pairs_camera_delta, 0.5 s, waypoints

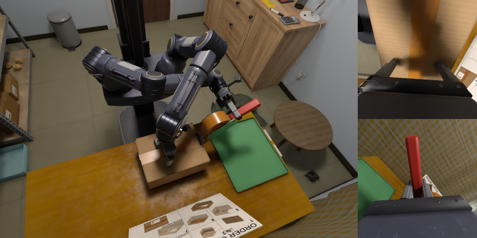R 246 -12 793, 37 80 -47, -44 -29 -85, 22. L -66 140 828, -15 55 82, 37 80 -46, 110. Base. Camera 918, 7 -52 -85

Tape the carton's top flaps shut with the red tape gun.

R: position x=+16 y=-5 z=+2 rotation rx=+0.5 ry=+1.3 rz=-0.6 grip=-22 | L: position x=+0 y=+2 z=+5 rotation rx=+0.1 ry=+0.1 rz=+0.0 grip=+1 | base forward=+0 left=+0 turn_left=+0.0
